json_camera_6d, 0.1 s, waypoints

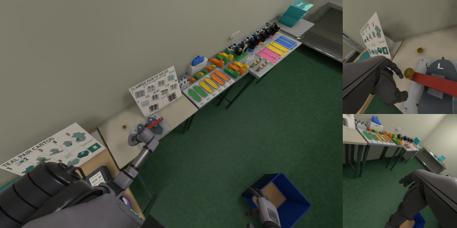R 388 436 564, 0 44 90, 53 -76 37, 96, tips 15 -12 123, 26 105 124, 5 106 125, -16 106 122, -40 102 103. L -258 196 857, 0 44 90, 100 1 0, 20, tips 15 -22 124, 23 -70 125, 5 -43 68, -12 -41 60, -27 -39 55. Base. Head 32 64. Camera 949, 0 -44 -90
{"right": {"position": [0.388, 0.436, 0.564], "rotation": [-0.849, -0.475, 0.232, 0.529, -0.762, 0.373], "gripper": 0.096, "thumb": [0.015, -0.012, 0.123], "index": [0.026, 0.105, 0.124], "middle": [0.005, 0.106, 0.125], "ring": [-0.016, 0.106, 0.122], "little": [-0.040, 0.102, 0.103]}, "left": {"position": [-0.258, 0.196, 0.857], "rotation": [0.005, -0.899, 0.437, 1.000, 0.006, 0.000], "gripper": 0.020, "thumb": [0.015, -0.022, 0.124], "index": [0.023, -0.070, 0.125], "middle": [0.005, -0.043, 0.068], "ring": [-0.012, -0.041, 0.060], "little": [-0.027, -0.039, 0.055]}, "base": [0.000, 0.000, 0.000], "head": [0.557, 1.116]}

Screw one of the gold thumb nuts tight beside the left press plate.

{"right": {"position": [0.389, 0.435, 0.564], "rotation": [-0.849, -0.475, 0.232, 0.528, -0.763, 0.373], "gripper": 0.096, "thumb": [0.015, -0.012, 0.123], "index": [0.026, 0.105, 0.124], "middle": [0.005, 0.106, 0.125], "ring": [-0.016, 0.106, 0.122], "little": [-0.040, 0.102, 0.103]}, "left": {"position": [-0.272, 0.174, 0.867], "rotation": [-0.040, -0.899, 0.437, 0.999, -0.035, 0.020], "gripper": 0.020, "thumb": [0.015, -0.022, 0.124], "index": [0.022, -0.071, 0.125], "middle": [0.005, -0.043, 0.073], "ring": [-0.012, -0.040, 0.065], "little": [-0.027, -0.038, 0.058]}, "base": [0.000, 0.000, 0.000], "head": [0.553, 1.116]}
